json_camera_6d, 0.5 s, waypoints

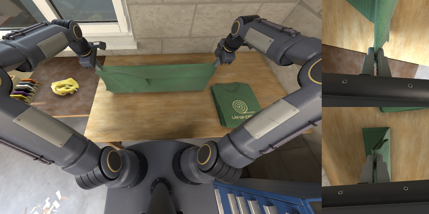R 305 -239 645, -1 24 97, 4 97 -24, 4. L -333 -215 631, -1 24 97, 4 97 -24, 4. Base. Head -2 61. Camera 1468, 0 -48 -88
{"right": {"position": [0.305, -0.239, 0.645], "rotation": [0.999, -0.036, 0.023, 0.040, 0.970, -0.241], "gripper": 0.004}, "left": {"position": [-0.333, -0.215, 0.631], "rotation": [0.999, -0.040, 0.019, 0.043, 0.970, -0.238], "gripper": 0.004}, "base": [0.000, 0.000, 0.000], "head": [-0.043, 1.063]}

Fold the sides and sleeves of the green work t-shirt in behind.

{"right": {"position": [0.305, -0.240, 0.644], "rotation": [0.999, -0.036, 0.022, 0.040, 0.971, -0.235], "gripper": 0.000}, "left": {"position": [-0.333, -0.217, 0.631], "rotation": [0.999, -0.039, 0.019, 0.042, 0.971, -0.234], "gripper": 0.000}, "base": [0.000, 0.000, 0.000], "head": [-0.043, 1.063]}
